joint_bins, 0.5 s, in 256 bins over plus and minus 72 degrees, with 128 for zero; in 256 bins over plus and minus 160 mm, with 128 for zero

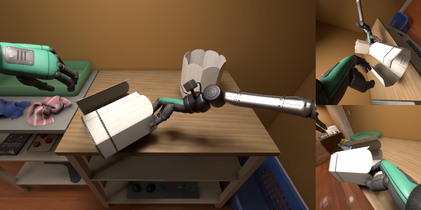R joints 88 43 -102 94 133 -27 3, 483 22 918, -42 63 -65, 85 53 -3, 0, tips 16 42 124, 24 53 125, 9 52 125, -10 41 56, -22 41 51. L joints 7 147 -9 126 18 23 58, 462 251 1085, 52 12 -85, -23 97 0, 31, tips 15 -24 125, 24 -70 125, 6 -70 126, -10 -40 66, -22 -39 60. Torso joints 259. Base. Head 0 36. Camera 135 0 1318, 74 0 -67, 0 -100 0

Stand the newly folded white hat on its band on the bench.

147 113 124 113 121 108 125 0 128 128 128 128 128 128 128 128 128 128 128 128 128 128 128 128 128 128 128 128 128 128 83 128 128 128 128 128 128 128 128 128 128 128 128 128 128 128 128 128 128 128 128 128
